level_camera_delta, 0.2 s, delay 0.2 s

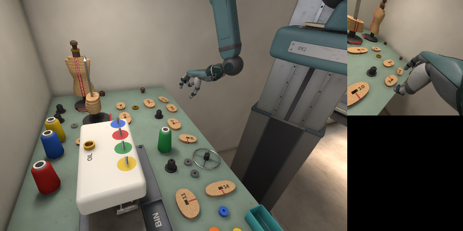R 84 340 739, -33 94 10, -62 -29 73, 36, tips 15 12 124, 15 82 125, 6 44 74. Base. Camera 478, 4 54 84, 100 -7 0

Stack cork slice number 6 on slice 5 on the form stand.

R500500500500500500501t500499500i500500500m500500500 B600497464
